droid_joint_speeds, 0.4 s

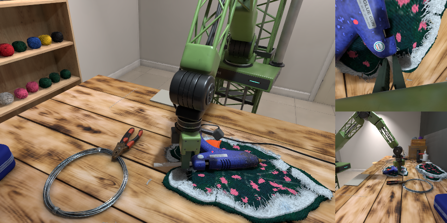R joints -8 48 97 4 31 -122, 912 126 17, 7 4 -100, 80 60 8, 9. Torso joints 540. Base. Camera 1328 316 490, -72 -45 -53, -55 84 4

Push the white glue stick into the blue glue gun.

[-0.03, 0.01, -0.02, 0.04, 0.04, -0.34, 1.00, 0.000, 0.000, 0.000, 0.000]
